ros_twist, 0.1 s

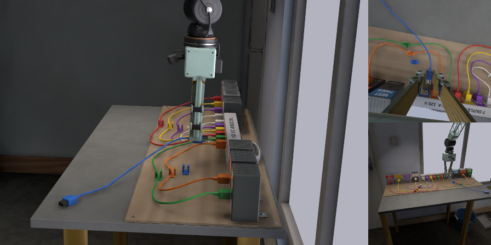R 790 288 903, -2 0 -100, -5 100 1, 21. Base. Camera 820 -1160 1330, -4 96 -27, 100 5 3

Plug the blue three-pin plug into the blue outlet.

twist: {linear: {x: 0.088, y: -0.009, z: -0.073}, angular: {x: 0.00, y: 0.00, z: 0.00}}
gripper: {position: 0.000}
cmd_vel: {linear: {x: 0.000, y: 0.000}, angular: {z: 0.00}}
